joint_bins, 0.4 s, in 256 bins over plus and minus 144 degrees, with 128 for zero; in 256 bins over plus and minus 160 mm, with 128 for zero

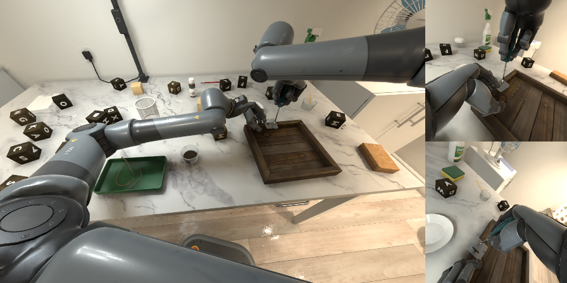R joints 112 49 -100 98 87 -98 130, 618 -132 136, 0 -1 -100, 42 -91 1, 1, tips 24 36 122, 25 62 126, 6 45 119, -14 43 56. L joints 52 49 -57 116 51 -40 83, 560 -73 65, -14 -71 -69, -98 22 -3, 34, tips 17 -22 124, 26 -72 125, 6 -72 124, -15 -73 121. Torso joints 438. Base. Head 13 50. Camera 122 18 439, 63 14 -76, 22 -98 0

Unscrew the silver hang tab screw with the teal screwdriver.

127 137 129 138 119 139 111 2 128 130 127 128 127 127 128 127 127 128 128 128 128 128 128 128 128 128 128 92 128 128 128 128 128 128 128 128 128 128 129 128 128 128 128 128 128 128
